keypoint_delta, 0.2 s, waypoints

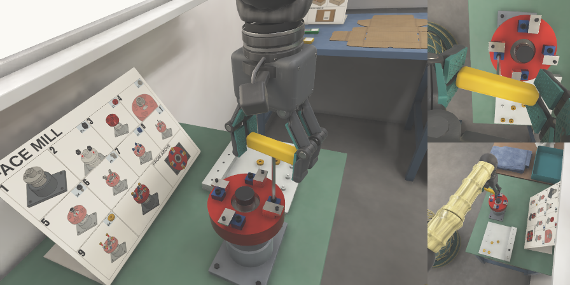R 49 257 296, 0 100 -1, -76 0 65, 83. Base. Camera 522, -8 61 79, 99 14 0

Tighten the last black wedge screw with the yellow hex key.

R500499499458501483541500520 B500500500
